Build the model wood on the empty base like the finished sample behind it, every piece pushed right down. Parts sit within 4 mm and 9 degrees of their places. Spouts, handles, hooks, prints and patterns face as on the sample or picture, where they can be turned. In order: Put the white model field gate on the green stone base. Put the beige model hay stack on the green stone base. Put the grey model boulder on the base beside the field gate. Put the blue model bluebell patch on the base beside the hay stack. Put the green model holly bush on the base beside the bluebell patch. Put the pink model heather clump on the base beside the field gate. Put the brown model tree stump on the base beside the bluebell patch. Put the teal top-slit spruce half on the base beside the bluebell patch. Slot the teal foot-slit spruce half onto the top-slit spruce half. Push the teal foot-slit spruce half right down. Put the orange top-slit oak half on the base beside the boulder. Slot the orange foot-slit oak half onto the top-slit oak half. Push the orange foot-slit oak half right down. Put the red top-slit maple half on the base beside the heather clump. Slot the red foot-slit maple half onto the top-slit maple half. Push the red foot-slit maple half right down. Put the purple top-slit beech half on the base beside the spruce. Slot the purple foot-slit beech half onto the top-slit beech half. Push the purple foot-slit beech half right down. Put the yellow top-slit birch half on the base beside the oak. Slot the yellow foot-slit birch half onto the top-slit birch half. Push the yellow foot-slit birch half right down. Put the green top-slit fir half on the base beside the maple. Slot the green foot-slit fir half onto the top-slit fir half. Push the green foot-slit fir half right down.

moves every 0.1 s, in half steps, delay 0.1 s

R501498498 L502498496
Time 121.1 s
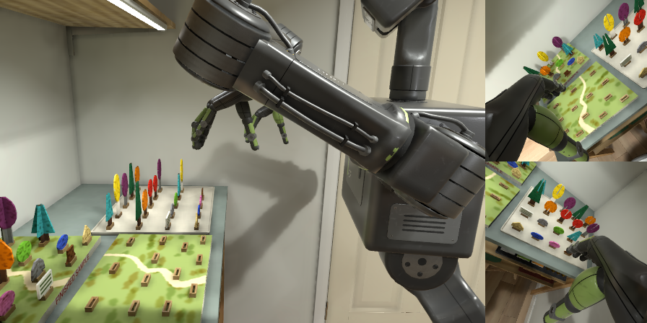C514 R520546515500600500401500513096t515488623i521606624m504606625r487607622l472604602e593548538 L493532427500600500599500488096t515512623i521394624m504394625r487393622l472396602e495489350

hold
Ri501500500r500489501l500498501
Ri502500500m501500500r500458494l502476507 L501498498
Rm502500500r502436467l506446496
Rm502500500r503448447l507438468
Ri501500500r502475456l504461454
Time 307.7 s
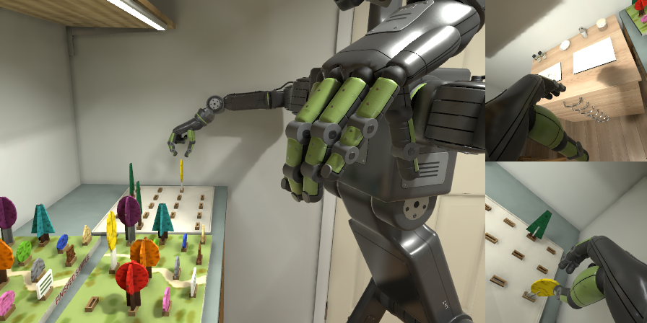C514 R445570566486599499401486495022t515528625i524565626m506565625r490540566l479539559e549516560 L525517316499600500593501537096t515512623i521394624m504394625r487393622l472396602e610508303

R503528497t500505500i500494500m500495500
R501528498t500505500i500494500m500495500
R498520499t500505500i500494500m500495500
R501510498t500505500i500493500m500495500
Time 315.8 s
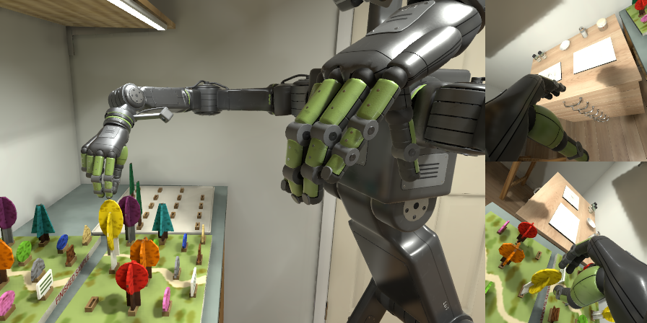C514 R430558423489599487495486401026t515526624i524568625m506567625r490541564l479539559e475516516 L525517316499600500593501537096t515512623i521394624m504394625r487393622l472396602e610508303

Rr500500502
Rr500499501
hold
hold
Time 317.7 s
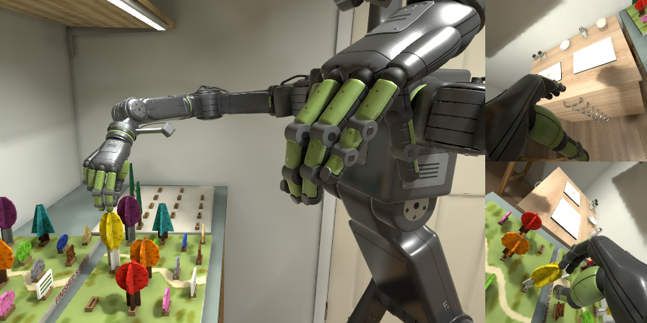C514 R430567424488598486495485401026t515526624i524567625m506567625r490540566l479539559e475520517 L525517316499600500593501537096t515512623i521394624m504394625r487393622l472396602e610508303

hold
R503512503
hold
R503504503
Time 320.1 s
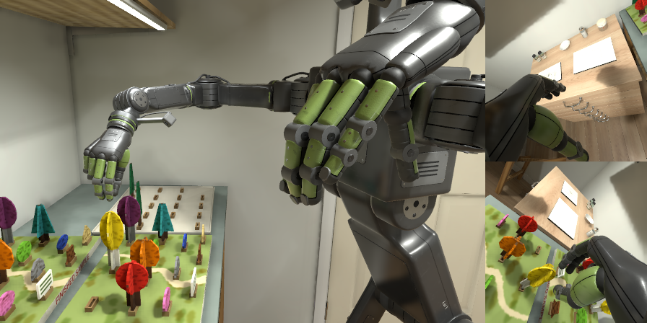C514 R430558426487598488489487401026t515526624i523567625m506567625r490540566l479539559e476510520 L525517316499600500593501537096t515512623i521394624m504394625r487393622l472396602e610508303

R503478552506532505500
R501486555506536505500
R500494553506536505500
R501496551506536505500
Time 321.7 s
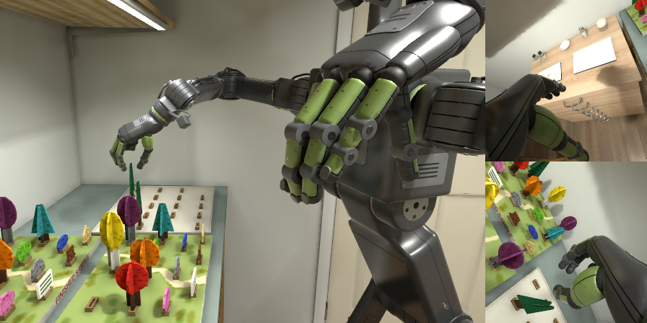C514 R429556469478594528409490460026t515526624i523567625m506567625r490540566l479539559e490506537 L525517316499600500593501537096t515512623i521394624m504394625r487393622l472396602e610508303

R499512550506536505500
R499520550506536505500
R499528546506536507500
R500536533506530505500
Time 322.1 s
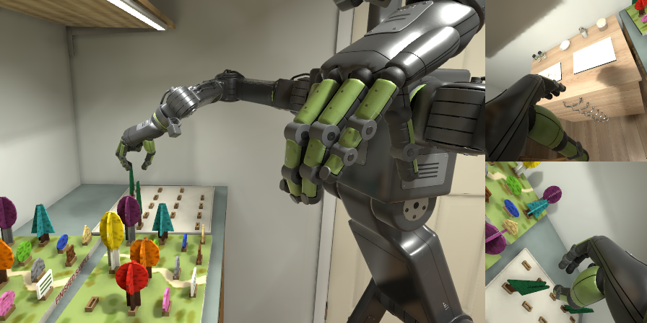C514 R429560480483592536402487485026t515526624i523567625m506567625r490540566l479539559e490508537 L525517316499600500593501537096t515512623i521394624m504394625r487393622l472396602e610508303

R501536518505522504500
R501522507
R502506501502504501500
hold
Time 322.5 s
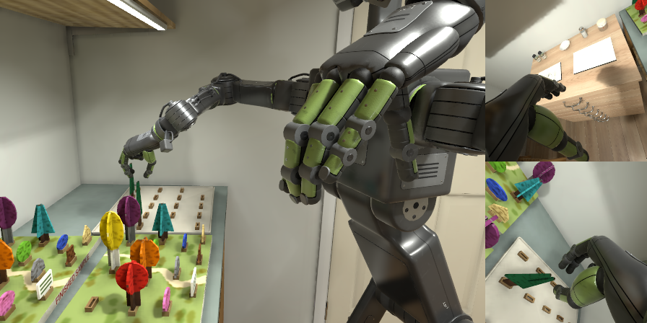C514 R429566482485590540401486495026t515526624i523567625m506567625r490540566l479539559e487510535 L525517316499600500593501537096t515512623i521394624m504394625r487393622l472396602e610508303

hold
R499518497498498499500t500505500i500495500m500496500e494498493
R497540497498496499500
R497550497t500505500i500495500m500495500
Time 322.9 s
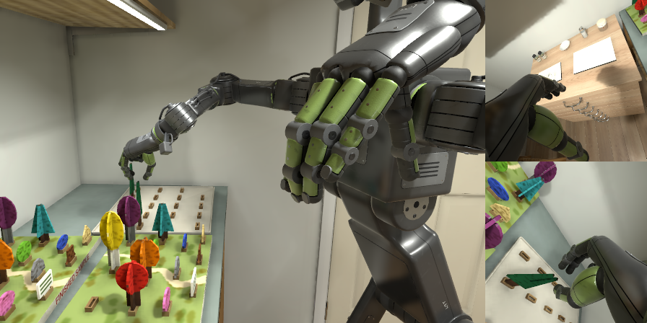C514 R428570481485591540401486494020t515530624i524564626m506564625r490540566l479539559e486510534 L525516316499600500593501537096t515512623i521394624m504394625r487393622l472396602e610507303

R500548500t500504500i500494500m500495500
R502532501t500504500i500495500m500495500
R504520502t500504500i500494500m500495500
R502508501t500504500i500494500m500495500
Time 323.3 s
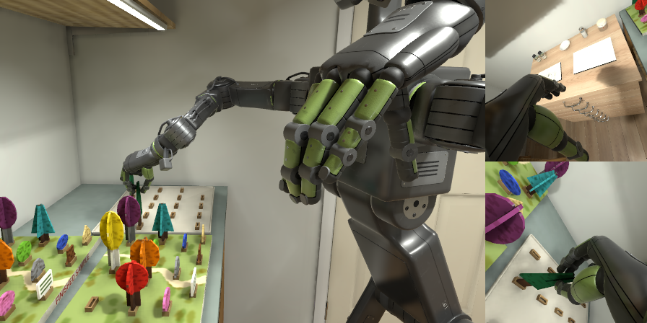C514 R428578481485590540401486493009t515534624i524558626m506559625r490540566l479539559e485513532 L525517316499600500593501537096t515512623i521394624m504394625r487393622l472396602e610508303

R502504501t500504500i500494500m500495500
Rt500505500i500494500m500495500
Rt500505500m500495500
Rt501508497i499495498m500497498
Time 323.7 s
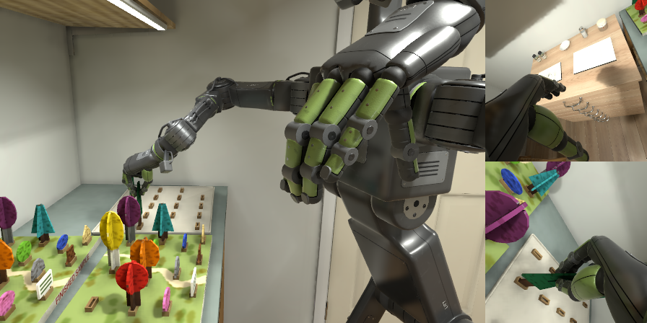C514 R428578481485590540401486493001t515537625i524553626m506554626r490540566l479539559e485513532 L525517316499600500593501537096t515512623i521394624m504394625r487393622l472396602e610508303

R504496502t503524489i496487494m499490494r500501498l500501498
R502482501t505537478i495481489m498484489r500500497l501500497
R502462501t506539477i494479489m498483489l501500497
R501436498i495477488m498482489r500500497l501500497
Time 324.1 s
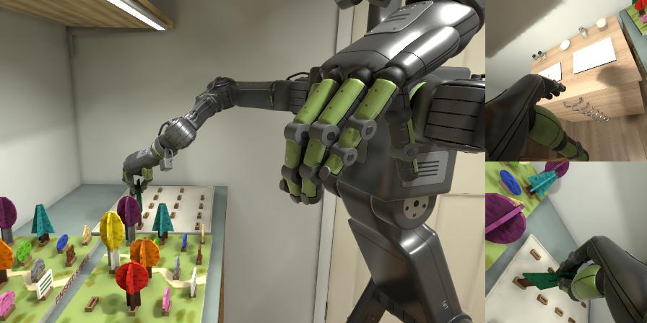C514 R428575481485591540401486493000t515541623i523553626m507553624r491540563l479539557e486512533 L525517316499600500593501537096t515512623i521394624m504394625r487393622l472396602e610508303

R501414494r500500497
R503402484l500500498e498462495
R503398475r499500497l500500498
R503402460503502499500
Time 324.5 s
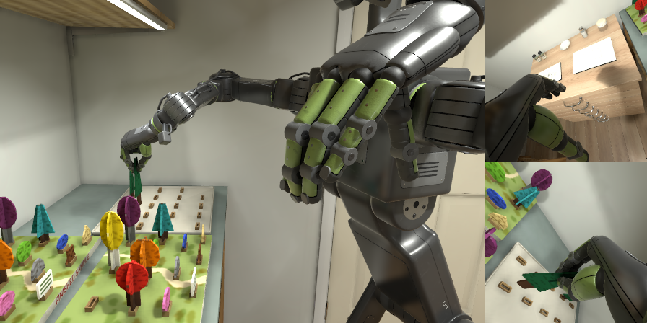C514 R428555478485591539401486493000t515541623i523553626m506553624r491540560l479539554e486505532 L525517316499600500593501537096t515512623i521394624m504394625r487393622l472396602e610508303

R504408444r500501497l500501498
R504420429
R505430421
R506446410r499501499l500501499e461464418
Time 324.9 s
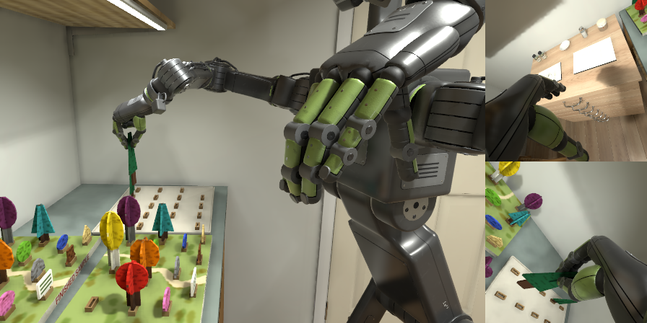C514 R429538463486590540401487494000t515541623i523553626m506553624r491541557l479540552e478497520 L525517316499600500593501537096t515512623i521394624m504394625r487393622l472396602e610508303

R507460404499502502500e463464408
R507472400e466472401
R507480398r500501499l500501499e473476395
R508490396e483470393
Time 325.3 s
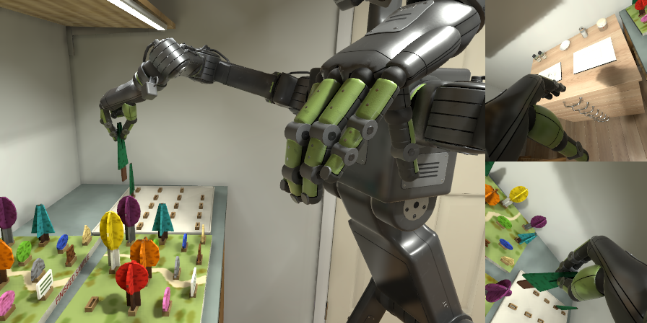C514 R430532441486591540401486495000t515541623i523553626m506553624r490542557l478541551e471491499 L525517316499600500593501537096t515512623i521394624m504394625r487393622l472396602e610508303

R507496398500502500500e490472392
R506502397e495486392
R506512397
R507520400
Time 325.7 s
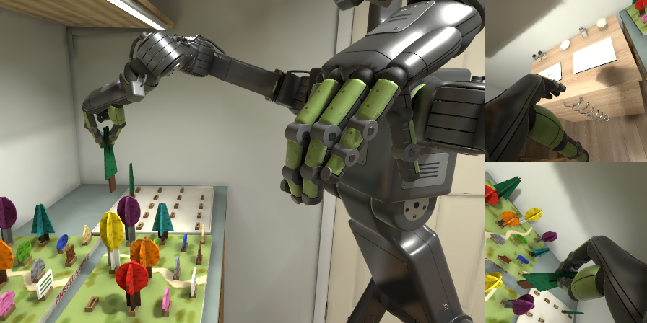C514 R431533418486590541401487496000t515541623i523553626m506553624r490542556l478542551e470488476 L525517316499600500593501537096t515512623i521394624m504394625r487393622l472396602e610508303

R508528402
R505540408
R505554412e517534405
R505568427e519540416
